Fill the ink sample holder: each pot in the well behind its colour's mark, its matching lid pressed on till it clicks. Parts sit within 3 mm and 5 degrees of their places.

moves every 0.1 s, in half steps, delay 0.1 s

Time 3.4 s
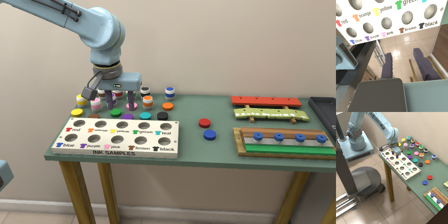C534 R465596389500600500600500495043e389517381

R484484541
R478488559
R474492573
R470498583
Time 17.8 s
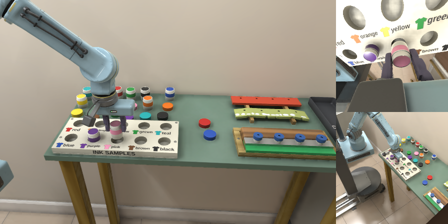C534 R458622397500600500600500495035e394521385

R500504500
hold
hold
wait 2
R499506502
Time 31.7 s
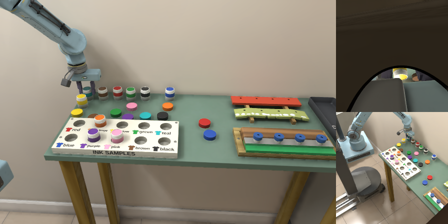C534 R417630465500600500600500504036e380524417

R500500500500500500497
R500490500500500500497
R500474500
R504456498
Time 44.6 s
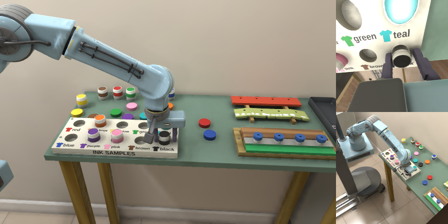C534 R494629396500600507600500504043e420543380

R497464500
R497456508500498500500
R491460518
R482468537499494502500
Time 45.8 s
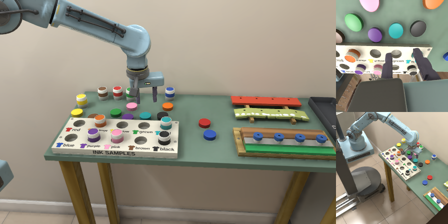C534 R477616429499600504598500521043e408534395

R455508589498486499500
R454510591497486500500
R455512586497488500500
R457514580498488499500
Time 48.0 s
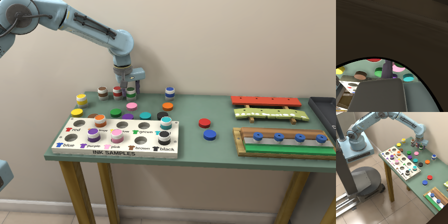C534 R459631463500600500593500538043e404541416

R500500500500500500492
R500500500
hold
R500500500500500500496
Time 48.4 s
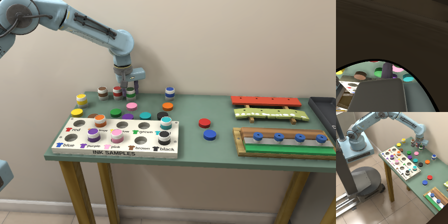C534 R460631463500600500593500538036e404541416

hold
hold
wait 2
R501492498
R502476494
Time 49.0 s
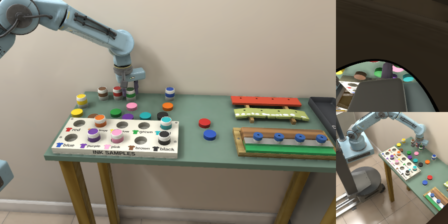C534 R460631463500600500593500538036e404541416

R507462480500504500500
R515460464500510500500
R522468441500514500500
R528472423500520500500
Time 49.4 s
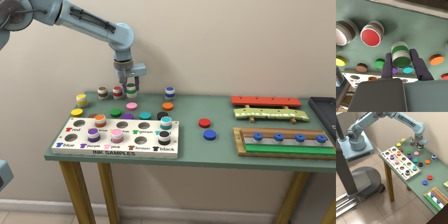C534 R462623457500600500594500533036e403538413

R533478407500524500500
R535484401499524502500
R537490398499524502500
R537496402500524500500
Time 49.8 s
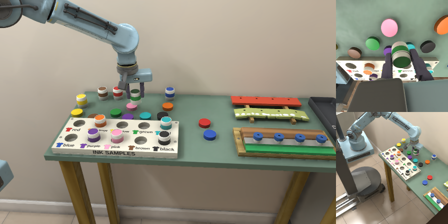C534 R469619437500600500599500517036e403533403

R535502408500524500500
R529506422500520500500
R521512443500514500500
R513516462498510499500
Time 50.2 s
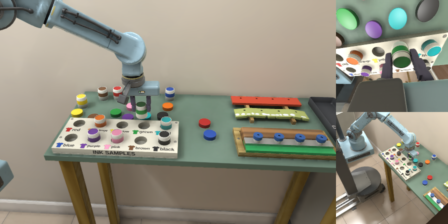C534 R475620419500600500600500501036e406532395

R509516479
R503514492
hold
hold
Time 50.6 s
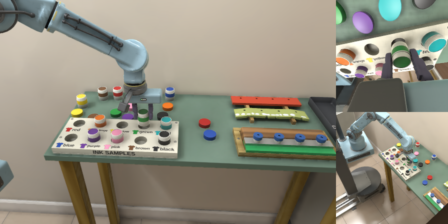C534 R477623415500600500600500497036e408533393

R499500502
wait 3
R500506500
R500514503
R500524503
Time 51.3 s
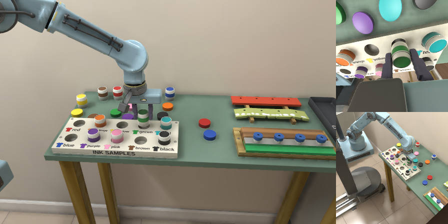C534 R477623415500600500600500497036e408533393

R499528502
R500524500
R500518500
R500510500
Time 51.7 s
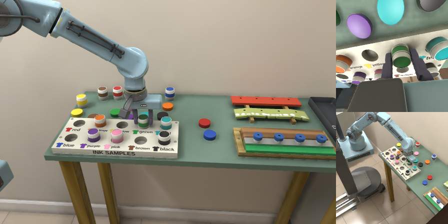C534 R477629415500600500600500498036e410536394

hold
hold
R500502500502500501510
R500502500502500501507
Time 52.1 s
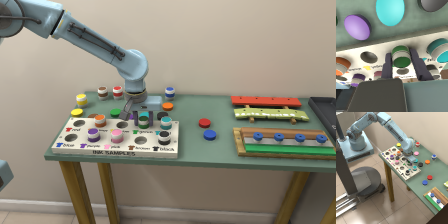C534 R477630415500600500600500497036e410536394

hold
hold
R500496500
R498490499
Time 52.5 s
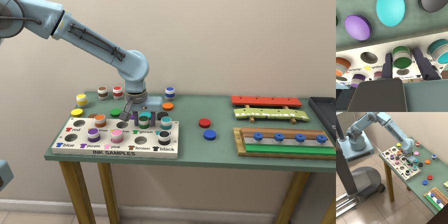C534 R477630415500600500600500497043e410536394

R497478500
R497466500
R494458508
R487458520
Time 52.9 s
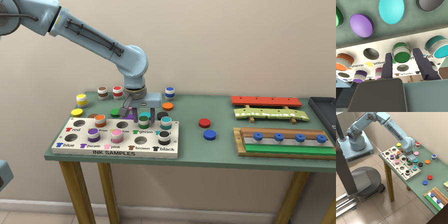C534 R476626415500600500600500497043e409534393

R477464540
R465474559503500500500
R453482575
R447490586503500500500
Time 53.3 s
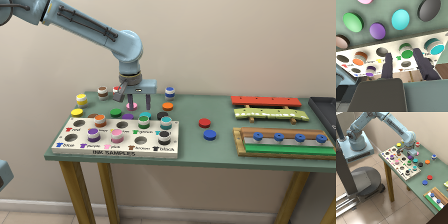C534 R472618423500600501600500497043e403530396

R446496594504500501500
R444502593504500501500
R443506595504500501500
R442510596
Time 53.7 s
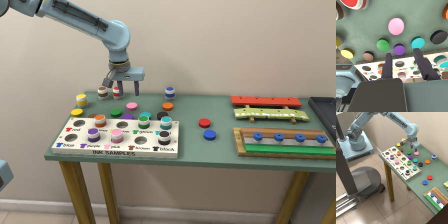C534 R460617443500600504600500497043e397528403

R447514586503500500500
R456516575503500500500
R465516556503500500500
R479516537503500500500
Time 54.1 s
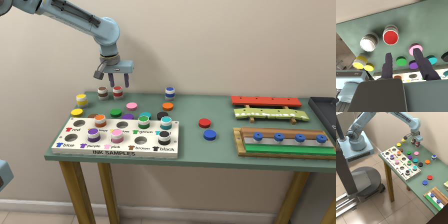C534 R449619462500600506600500497043e393530412

R489512517
hold
R499502502
hold
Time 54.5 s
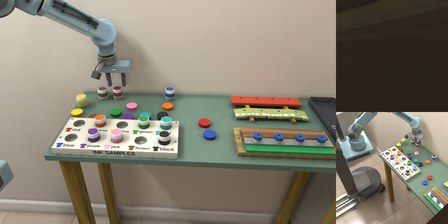C534 R446622467500600507600500497043e393531415

hold
hold
R500510500
R500520500
R502530501
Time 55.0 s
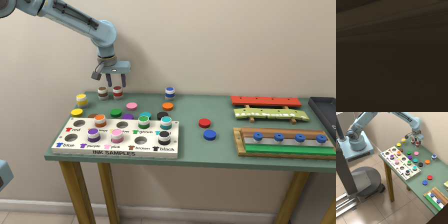C534 R446623467500600507600500497043e393531415

R500532500
R500528500
R500520500
R502512501
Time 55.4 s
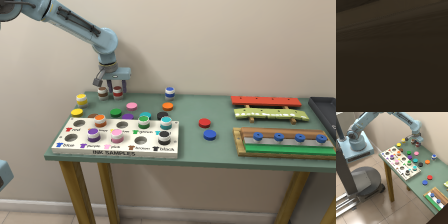C534 R446629467500600507600500497043e395534417

R502506501
hold
R501500498500500500492
hold
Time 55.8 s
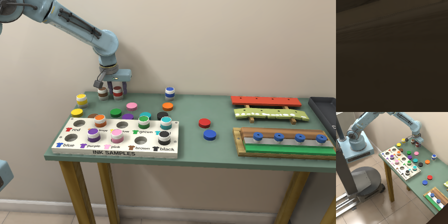C534 R446631467500600507600500497043e395534417

hold
R500500500500500500496
hold
hold
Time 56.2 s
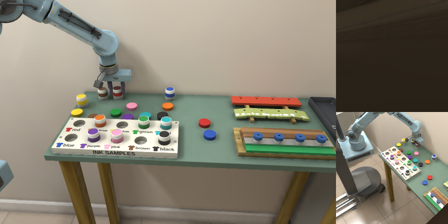C534 R446631467500600507600500497036e396534417

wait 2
R500498500
R500482500
R498464499
R492456487
R486456472
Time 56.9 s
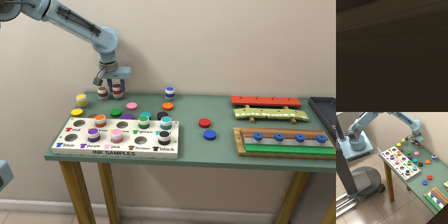C534 R446627467500600507600500497036e394533416

R479462451
R472470434
R463480419
R459488411
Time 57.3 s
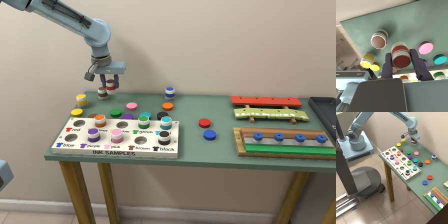C534 R442619457501600507600500497036e388525408

R457494407
R458500410
R458506410
R459510411
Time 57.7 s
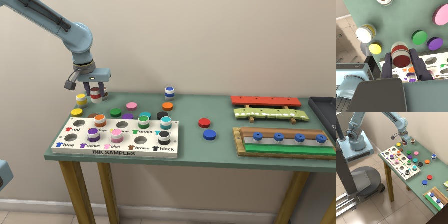C534 R433617438500600507600500497036e380516396

R465514421
R471516435
R481516455
R489514474
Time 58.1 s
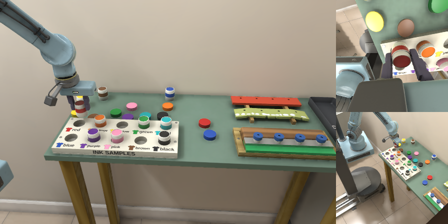C534 R425620421500600507600500497036e374512388

R494512488
R498508496
R500504500
hold
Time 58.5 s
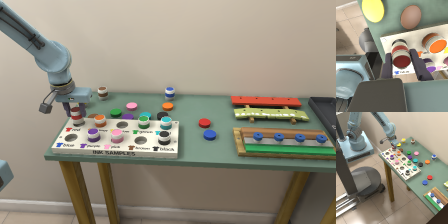C534 R423623417500600507600500497036e374511387

hold
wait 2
R502506501
R502512501
R502522501
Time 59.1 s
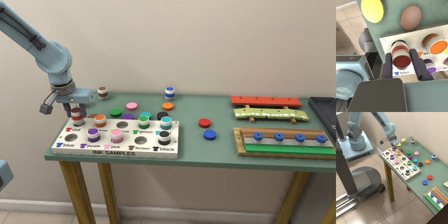C534 R423624417500600507600500497036e375512388

R500528500
R500526500
R500518500
R500508500
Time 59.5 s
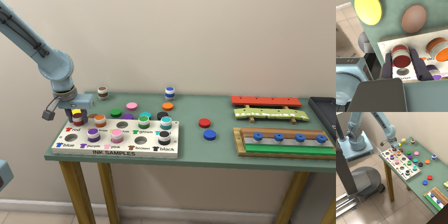C534 R423629417500600507600500497036e378513389

hold
R500502500
hold
hold
R500500500
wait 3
R500500500500500500510
R500500500500500500507
hold
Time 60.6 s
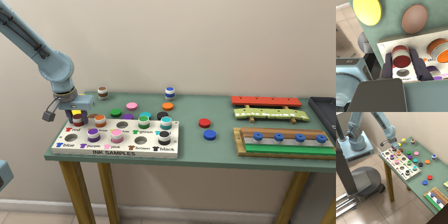C534 R423629417500600507600500497036e379514390

hold
R500498500
R499494502
R497484500
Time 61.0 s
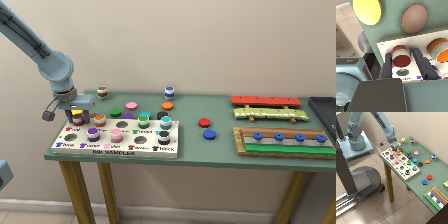C534 R423629417500600507600500497043e379514390

R497466500
R498456506
R495460519
R492472537497500500500
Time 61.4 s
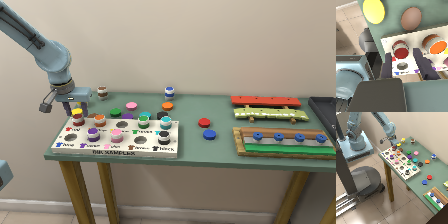C534 R423622419500600507600500497043e374511388

R487480560496500499500
R481490578494500501500
R477498593494500501500
R477504596494500501500
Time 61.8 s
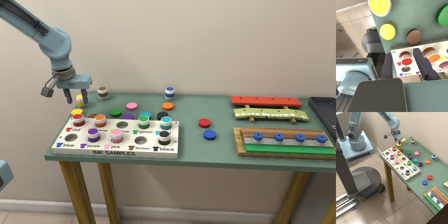C534 R420618432500600504600500497043e372512392

R479510587
R485514566497500500500
R489516544497500500500
R493516525
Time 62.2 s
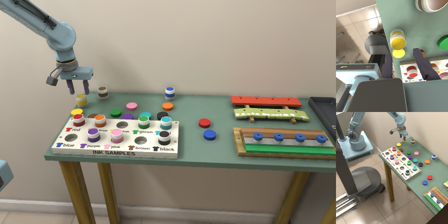C534 R416621449500600500600500497043e373515403

hold
hold
hold
R500500500
hold
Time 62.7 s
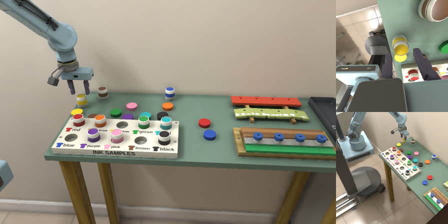C534 R415622451500600500600500497043e374517405

hold
R502510501
R502520501
R500528500
R501532498
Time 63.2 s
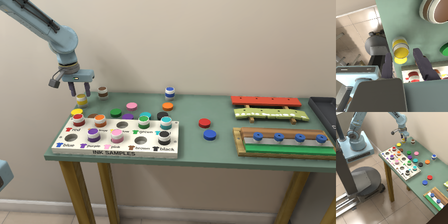C534 R415626451500600500600500497043e376518407

R501528498
R500520500
R500512500
hold
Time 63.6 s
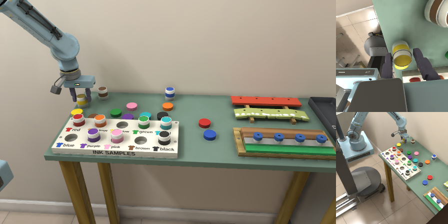C534 R415630451500600500600500497043e378519409

hold
R500500500500500500492
hold
R502500501
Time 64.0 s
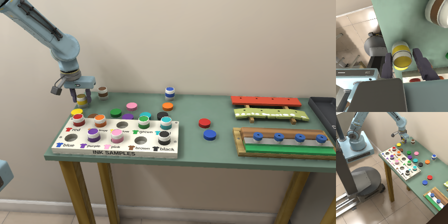C534 R416631451500600500600500497036e378520409

R502500501500500500496
hold
hold
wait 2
R501496498
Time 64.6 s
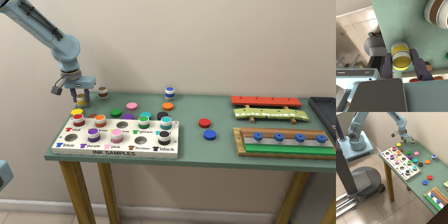C534 R416631451500600500600500497036e378520409

R508478493
R515458486
R529452475
R542456464
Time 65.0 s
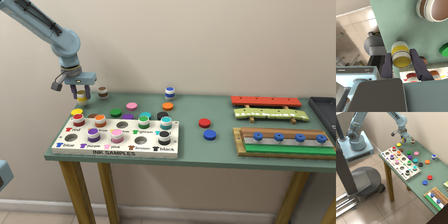C534 R418625449500600500600500497036e377518407

R557462455
R566466447
R570474445
R570482445
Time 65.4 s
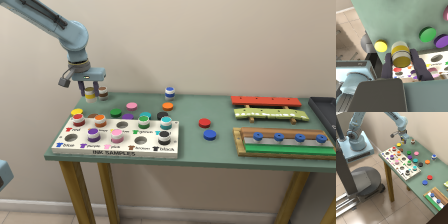C534 R432616437500600500600500497036e380516398

R570490445
R569496442
R567504445
R566512447
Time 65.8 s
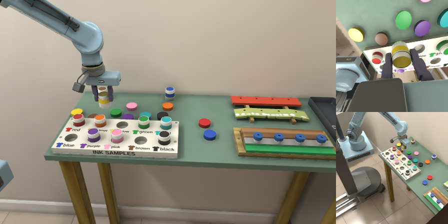C534 R445615427500600500600500497036e385518395

R561520453
R550526460
R532526474
R519524485
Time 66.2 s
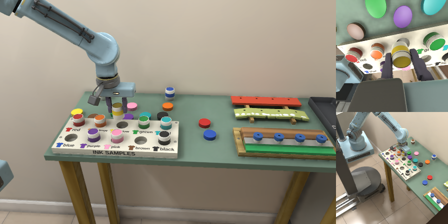C534 R457620417499600500600501497036e394522392

R508518493
R502510497
R500504500
hold
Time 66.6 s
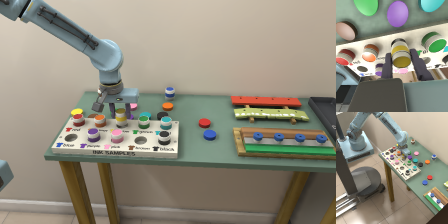C534 R459623415500600500600500497036e397524392

hold
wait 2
R500504500
R499512502
R499522502
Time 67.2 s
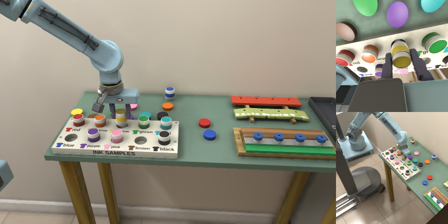C534 R459624416500600500600500497036e397524392

R500528500
R501526498
R500518500
R500510500
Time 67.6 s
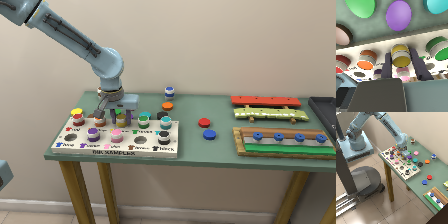C534 R459629416500600500600500497036e399526393

hold
hold
R500500500500500500510
R500500500500500500507
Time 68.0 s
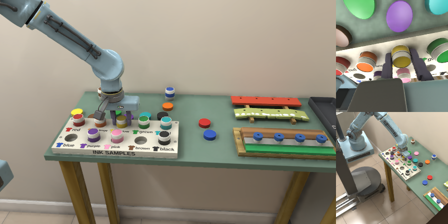C534 R459630416500600500600500497036e400527393

hold
hold
R500498500
R497492500
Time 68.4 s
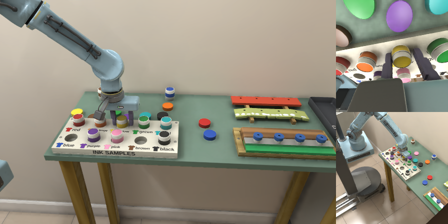C534 R459630416500600500600500497043e400527393

R497478500
R497462500
R497456508
R490460520
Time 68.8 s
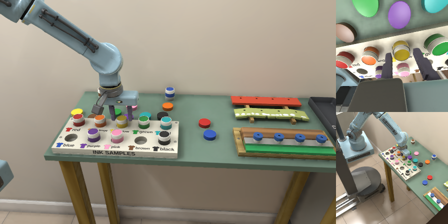C534 R458624416500600500600500497043e397525393

R479470537
R468478556503500500500
R460484573
R453490585503500500500
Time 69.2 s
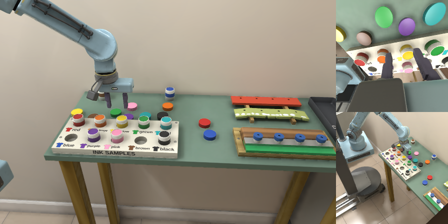C534 R452617428500600501600500497043e391521396

R451496591504500501500
R448502591504500501500
R448506591504500501500
R450508592504500501500
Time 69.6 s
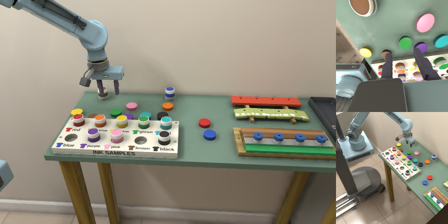C534 R443617445500600504600500497043e387521402

R456512582503500500500
R461514571503500500500
R468516556503500500500
R481516535503500500500
